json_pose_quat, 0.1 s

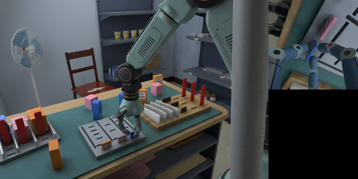R 351 175 911, -3 0 -100, 100 -6 -3, 22, tips 0 -20 146, 16 10 146, -16 10 146. Base. Camera -195 536 1378, 76 -52 -40, -57 -82 -3
{"arm": {"position": [0.351, 0.175, 0.911], "rotation": [0.011, -0.729, -0.684, 0.010], "gripper": 0.022, "thumb": [0.000, -0.020, 0.146], "index": [0.016, 0.010, 0.146], "middle": [-0.016, 0.010, 0.146]}, "base": [0.000, 0.000, 0.000]}

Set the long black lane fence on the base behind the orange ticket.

{"arm": {"position": [0.354, 0.171, 0.929], "index": [0.016, 0.010, 0.147], "middle": [-0.017, 0.009, 0.146]}}
